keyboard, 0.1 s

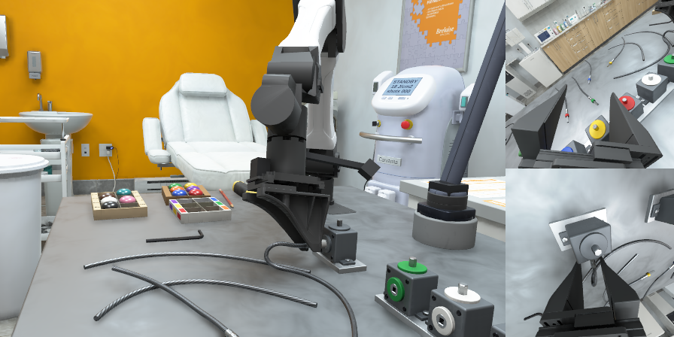R 89 199 586, -2 95 -32, 34 -30 -89, 33. L 228 119 270, -98 19 10, 20 62 76, 75. Camera 230, 1 16 99, 100 -3 0

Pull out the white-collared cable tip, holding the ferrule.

R> d1 s2 e1 x33
